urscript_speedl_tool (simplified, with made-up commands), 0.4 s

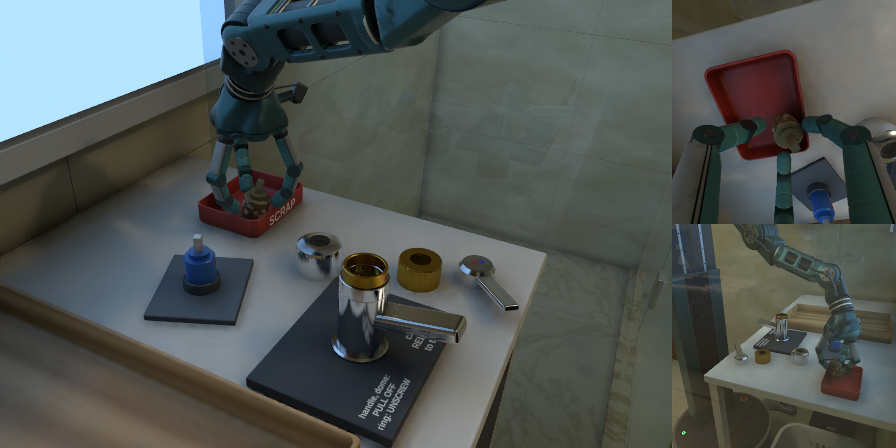R -99 388 722, 0 100 0, 35 0 -94, 49, tips 0 -33 152, 29 17 153, -28 16 152. Base. Camera 434, 2 51 86, 100 -4 0

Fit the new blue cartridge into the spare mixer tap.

speedl(in_tool([-0.002, 0.003, -0.048, 0.00, 0.00, 0.00]), a=5)
rq_move(170)
set_thumb([0.000, 0.000, 0.000])
set_index([0.000, 0.000, 0.000])
set_middle([0.000, 0.000, 0.000])
set_base([0.000, 0.000, 0.000])
